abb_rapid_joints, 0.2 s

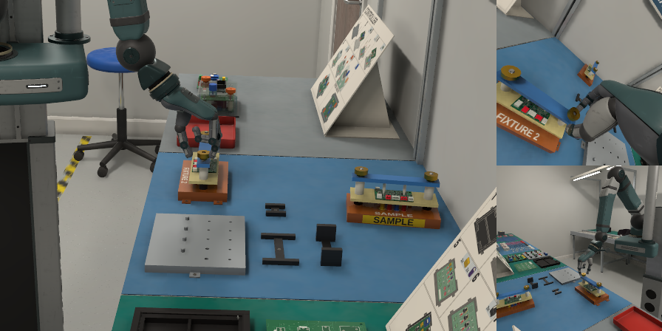R joints -70 33 138 -31 0, 192 417 102, 2 6 -100, 33 94 6, 18, tips 15 25 124, 15 71 126, 6 43 70. Torso joints 748. Base. Camera 1731 137 679, -91 22 -36, 22 97 4
MoveAbsJ [-70.4,32.8,137.8,-31.3,-0.1], vmax, fine, tool0;
g_MoveTo 17.7;
Set_thumb [14.7,24.5,124.2];
Set_index [14.9,71.4,126.0];
Set_middle [6.4,43.2,70.5];
Set_torso [747.6];
Set_base [0.0,0.0,0.0];

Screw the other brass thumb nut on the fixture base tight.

MoveAbsJ [-69.1,32.4,139.2,-32.3,-0.4], vmax, fine, tool0;
g_MoveTo 16.8;
Set_thumb [14.9,24.3,124.2];
Set_index [14.9,68.9,125.6];
Set_middle [6.4,43.1,72.1];
